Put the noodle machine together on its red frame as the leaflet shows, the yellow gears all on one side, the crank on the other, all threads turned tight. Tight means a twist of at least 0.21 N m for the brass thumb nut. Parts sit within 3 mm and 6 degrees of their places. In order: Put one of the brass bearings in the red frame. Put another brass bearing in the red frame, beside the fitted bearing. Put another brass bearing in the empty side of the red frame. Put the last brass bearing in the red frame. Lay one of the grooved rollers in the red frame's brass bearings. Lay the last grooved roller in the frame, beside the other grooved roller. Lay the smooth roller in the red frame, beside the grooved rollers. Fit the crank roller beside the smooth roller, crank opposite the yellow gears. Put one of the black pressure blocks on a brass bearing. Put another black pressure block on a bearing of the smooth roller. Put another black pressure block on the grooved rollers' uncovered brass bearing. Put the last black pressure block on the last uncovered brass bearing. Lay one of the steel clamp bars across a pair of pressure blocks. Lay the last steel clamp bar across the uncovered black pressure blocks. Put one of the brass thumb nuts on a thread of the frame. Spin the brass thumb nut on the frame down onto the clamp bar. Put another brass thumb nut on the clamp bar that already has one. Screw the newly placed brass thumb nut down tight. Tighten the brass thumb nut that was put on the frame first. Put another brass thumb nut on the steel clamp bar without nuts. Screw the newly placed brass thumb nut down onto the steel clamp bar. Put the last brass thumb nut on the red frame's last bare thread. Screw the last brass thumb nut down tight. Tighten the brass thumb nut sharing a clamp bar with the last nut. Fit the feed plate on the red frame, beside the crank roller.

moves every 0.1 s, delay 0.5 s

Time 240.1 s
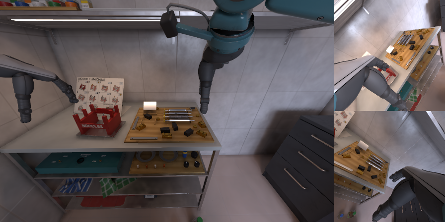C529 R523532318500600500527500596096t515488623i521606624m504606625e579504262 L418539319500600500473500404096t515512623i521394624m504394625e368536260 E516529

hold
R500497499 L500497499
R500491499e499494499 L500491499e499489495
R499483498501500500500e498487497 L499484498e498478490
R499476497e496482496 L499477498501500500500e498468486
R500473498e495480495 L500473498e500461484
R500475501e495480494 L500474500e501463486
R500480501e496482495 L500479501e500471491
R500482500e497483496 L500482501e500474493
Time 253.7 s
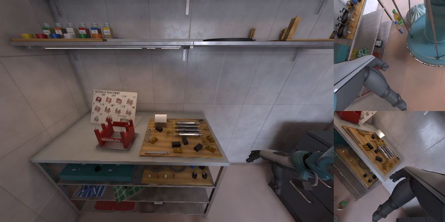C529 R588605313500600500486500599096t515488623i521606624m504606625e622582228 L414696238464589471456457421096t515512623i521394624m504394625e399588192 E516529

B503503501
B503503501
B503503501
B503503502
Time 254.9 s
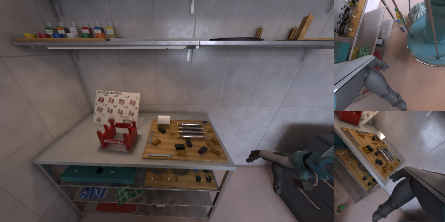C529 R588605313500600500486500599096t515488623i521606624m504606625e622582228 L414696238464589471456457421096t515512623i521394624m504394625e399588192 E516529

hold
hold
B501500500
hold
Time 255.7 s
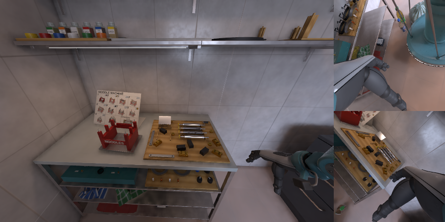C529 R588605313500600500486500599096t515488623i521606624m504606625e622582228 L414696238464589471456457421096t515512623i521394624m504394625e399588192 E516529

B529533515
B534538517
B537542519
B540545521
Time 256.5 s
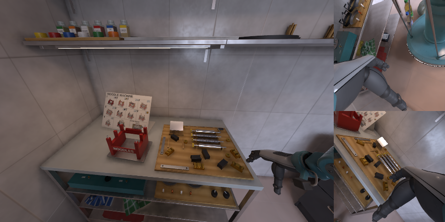C529 R588605313500600500486500599096t515488623i521606624m504606625e624582224 L414696238464589471456457421096t515512623i521394624m504394625e401588190 E516529

B541547521
B538543520
B534538518
B529533516
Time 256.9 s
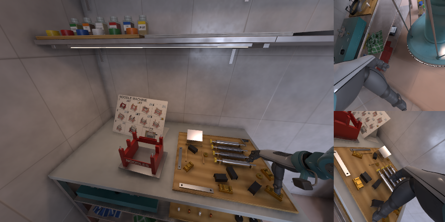C529 R588605313500600500486500599096t515488623i521606624m504606625e624582223 L414696238464589471456457421096t515512623i521394624m504394625e401588189 E516529

B524527513
B519521510
B513514506
B506506503
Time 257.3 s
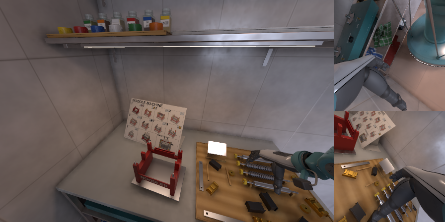C529 R588605313500600500486500599096t515488623i521606624m504606625e622582227 L415696238464589471456456421096t515512623i521394624m504394625e399588191 E516529

hold
hold
hold
hold
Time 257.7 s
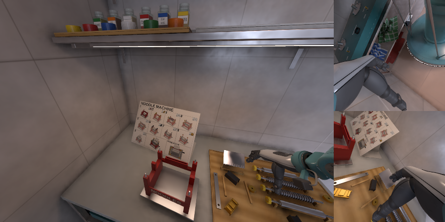C529 R588605313500600500486500599096t515488623i521606624m504606625e623582226 L415696238464589471456456421096t515512623i521394624m504394625e400588191 E516529

hold
hold
E496502
E476510
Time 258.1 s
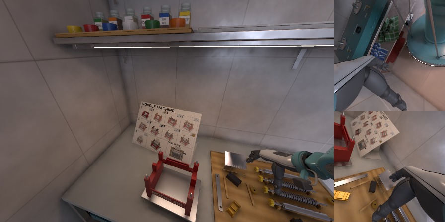C529 R588605313500600500486500599096t515488623i521606624m504606625e622582228 L414696238464589471456457421096t515512623i521394624m504394625e399588192 E516529

E446524
E416537
E399545
E401544
E423534
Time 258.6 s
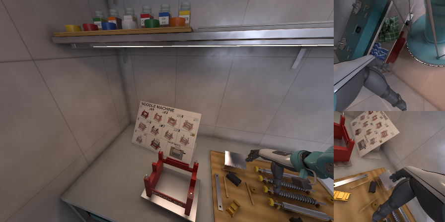C530 R587605314500600500485500599096t515488623i521606624m504606625e622582229 L414696237464589471457457421096t515512623i521394624m504394625e399588191 E515529

hold
hold
hold
hold
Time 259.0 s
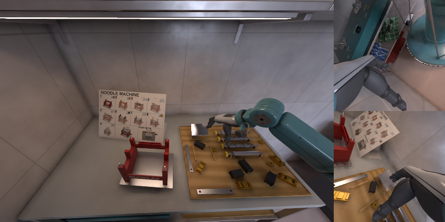C539 R551602340500600500451500587096t515488623i521606624m504606625e613578273 L416693208477589460488457411096t515512623i521394624m504394625e418585159 E495538

hold
hold
hold
R497503496500498500500t500504501i500496501m500495500
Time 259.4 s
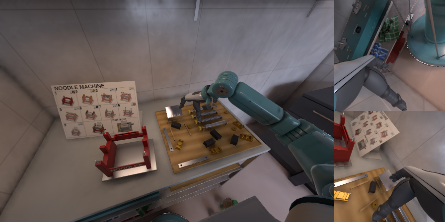C544 R527600349500600500435500576096t515488623i521606624m504606625e601576296 L422690192485589456506457410096t515512623i521394624m504394625e434583145 E483543

R493507491500495500500t500510501i500490501m500490500
R488514484500490500500t500511501i500488501m500488500
R484521477500485500500t500513500i500488500m500488500
R482529470500482500500t500512500i500489500m500488500
R483534466500481500500t500512500i500489500m500488500
R486534468499483501500t500513500i500489500m500488500
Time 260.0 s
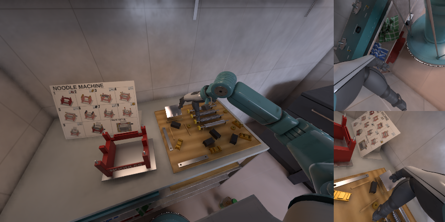C544 R525600348500600500433500574096t515490624i521603625m504603625e601576296 L422690192486589456506457410096t515512623i521394624m504394625e434582144 E483543

R490530473499486501500t500511500i500489500m500488500
R494522481500490500500i500496499m500498499
R497513489500494500500t500499500i500498500m500499500
R499506495500497500500t500502500i500498500m500498500
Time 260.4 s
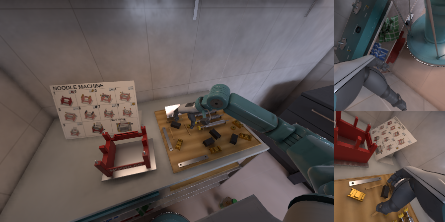C544 R519611337500600501418500557065t515507624i521586626m504587625e601580294 L422690192486589456506457410096t515512623i521394624m504394625e434582144 E483543

Rt501511498i500491499m500495499
Rt500501500i500498500m500499500
Rt500507499i500496499m500497500
R500500500t499496501i500503501m500500501
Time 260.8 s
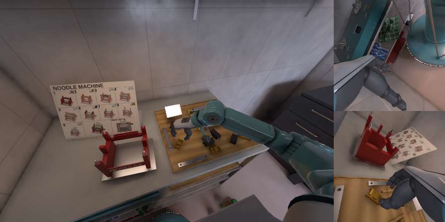C544 R515622327500600500409500541043t515518624i521576625m504577625e602584289 L422690192486589456506457410096t515512623i521394624m504394625e434582144 E483543

hold
R500501500
R500504500i500501500
R500509500
R500517499
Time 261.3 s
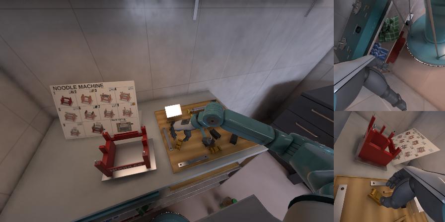C544 R515623326500600500408500539033t516524624i521570625m504573625e602585289 L422690192486589456506457410096t515512623i521394624m504394625e434582144 E483543

R500524499499500500500
R500524499
R499520500
R500514500
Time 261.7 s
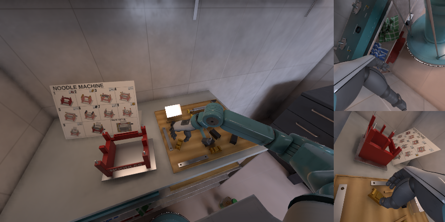C544 R515624326500600500408500539039t515520625i521573626m504574625e602585288 L422690192486589456506457410096t515512623i521394624m504394625e434582144 E483543

R500508500
R500504500
hold
hold
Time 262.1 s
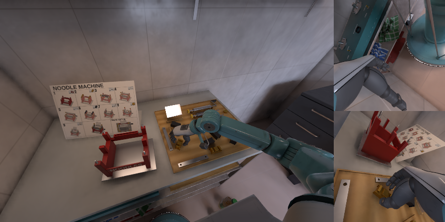C544 R515633326500600499408500539039t515520625i521573626m504574625e602588286 L422690192486589456506457410096t515512623i521394624m504394625e434583144 E483543

Rt500504500i500496500m500497500
Rt500510500i500491500m500491500
Rt500504500i500496500m500497500
Rt501508498i500495499m500497499
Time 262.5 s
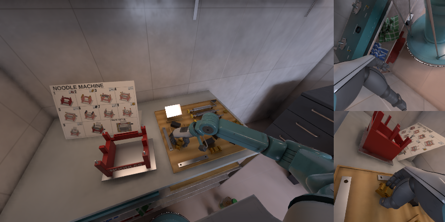C544 R515636326500600499408500539039t515520625i521573626m504574625e601589285 L422690192486589456506457410096t515512623i521394624m504394625e434582144 E483543

Rt501515496i500491497m500496498
Rt502523493i499486496m500492498
Rt502522493i499486496m500493498
Ri499485496m500493498
hold
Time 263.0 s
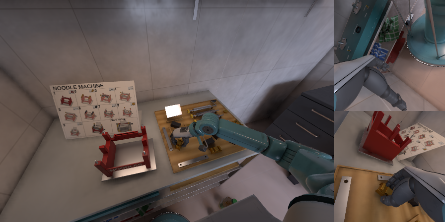C544 R515636326500600499408500539027t515526625i521567626m504568626e601589285 L422690192486589456506457410096t515512623i521394624m504394625e434582144 E483543

Ri500485495
Rt502522493
hold
R500497500
R500494500
R498486500501499500500
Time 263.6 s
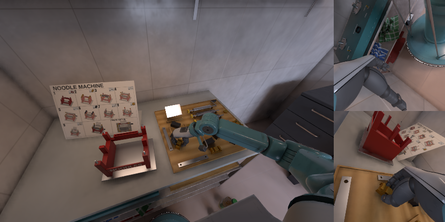C544 R515636326500600499408500539022t515529624i521565625m504566625e601589285 L422690192486589456506457410096t515512623i521394624m504394625e434582144 E483543

R494478499501497500500
R487469498501492499500
R478464497502486499500
R469461497504482499500
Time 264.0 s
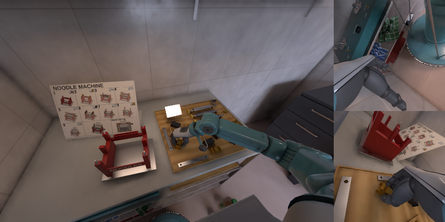C544 R515636326500600499408500539022t515529624i522565625m504566625e601589285 L422690192486589456506457410096t515512623i521394624m504394625e434582144 E483543

R463460496504480499500
R460460495504480500500
R460461495503481500500
R460461495503484500500
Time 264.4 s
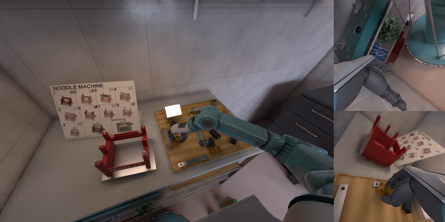C544 R512628325500600501406500534022t515529624i522565625m504566625e600587289 L422690192486589456506457410096t515512623i521394624m504394625e434582144 E483543

R459464495503486500500
R461474495502489501500
R466486496501492501500
R477500497501495501500
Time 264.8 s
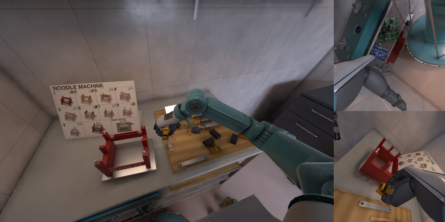C544 R495609323500600507400500503022t515529624i522565625m504566625e586585301 L422690192486589456506456410096t515512623i521394624m504394625e434583144 E483543

R486509498501497500500
R493511499
R497507500
R500504500
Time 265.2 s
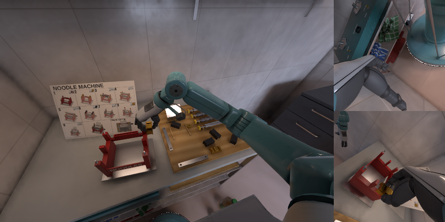C544 R480597322499599510401500485022t515529624i522565625m504566625e567579311 L422690192486589456506456410096t515512623i521394624m504394625e434583144 E483543

R501501500
Rt504522492
hold
hold
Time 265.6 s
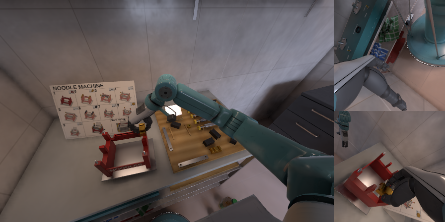C544 R472599321498599511402501480022t515529624i522565625m504566625e560580311 L422690192486589456506457410096t515512623i521394624m504394625e434582144 E483543

R501503500499501501500
R501506500
R501505500
R500503500
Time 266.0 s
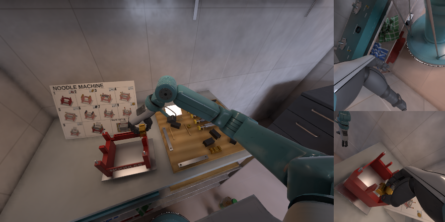C544 R472600321498599511402500480022t515529624i522565625m504566625e560580311 L422690192486589456506457410096t515512623i521394624m504394625e434582144 E483543

R500501499t502521493m501493497
R500500498499501500500
R500501499498501500500
R500502500496500499500
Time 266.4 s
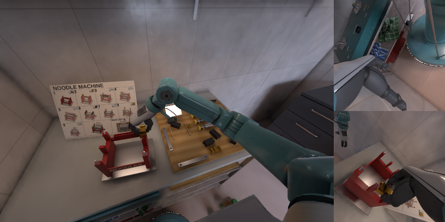C544 R473601321497599510402499481022t516530624i522566625m504566625e561581310 L422690192486589456506457410096t515512623i521394624m504394625e434582144 E483543

R500503501492499498500
R499505502491500498500
R500511502494500499500
R500517501
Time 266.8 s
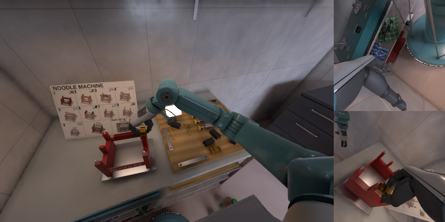C544 R473602321497599510402499482022t516529624i522565625m505566625e561582310 L422690192486589456506457410096t515512623i521394624m504394625e434582144 E483543

R500520500
R500519500
R500514500
R500509500
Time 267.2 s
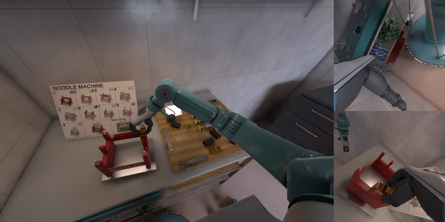C544 R472605321499600499402499481022t515529624i522565625m505566625e560582310 L422690192486589456506456410096t515512623i521394624m504394625e434582144 E483543

R500504500
hold
hold
R500501500t501511497i499492498m500496499
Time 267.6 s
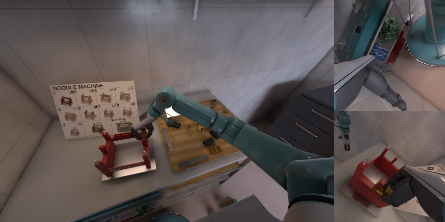C544 R473613321500600499402499481022t515529624i522565625m505566625e560585308 L422690192486589456506457410096t515512623i521394624m504394625e434582144 E483543

Rt499500500i500499500m500499500
Rt500499500i500501500m500501500
Rt500499500i500502500m500502500
Rt500499500i500502500m500503500
Rt500498500i500503500m500503500
Rt500493500i500505500m500505500
Rt500494500m500503500
Rm499502500
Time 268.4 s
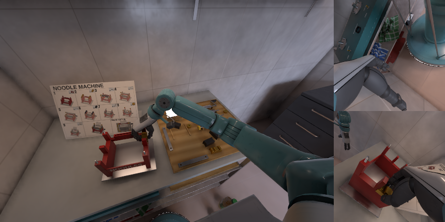C544 R472615321499600499402499481025t515527624i522566625m505567625e561586307 L422690192486589456506457410096t515512623i521394624m504394625e434583144 E483543

hold
R500498500
R500497500
R500492501
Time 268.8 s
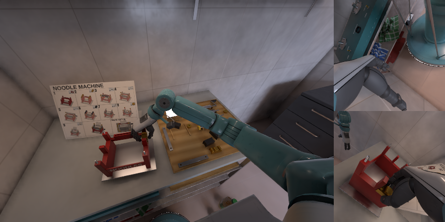C544 R472615321499600499402499481031t515524624i522570625m505571625e561586307 L422690192486589456506457410096t515512623i521394624m504394625e434583144 E483543

R500485501
R503478500500499500500
R508473500499496499500
R518475499500491499500t500502500i499498500
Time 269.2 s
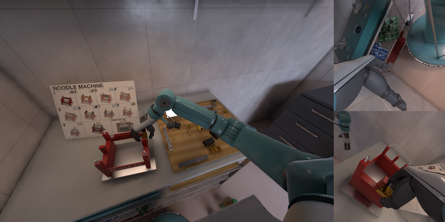C544 R472615321499600499402499481037t515521624i522573625m504573625e561586307 L422690192486589456506457410096t515512623i521394624m504394625e434583144 E483543

R529482499500485499500t501508499i499495499m500498500
R540492499501479498500t500503500i500498500m500499500
R548501499501474498500t500499500i500501500m500499500
R553507498501472498500
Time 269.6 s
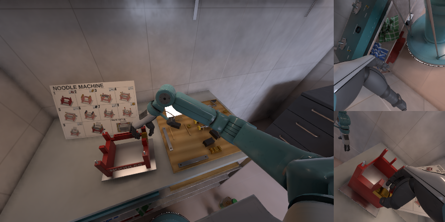C544 R473609322499600499402499481037t515521624i522573625m504573625e560584309 L422690192486589456506457410096t515512623i521394624m504394625e434582144 E483543

R554511497501472498500i500501500
R555512497501471498500
R555513498501471498500
R554513498501471498500e532485494
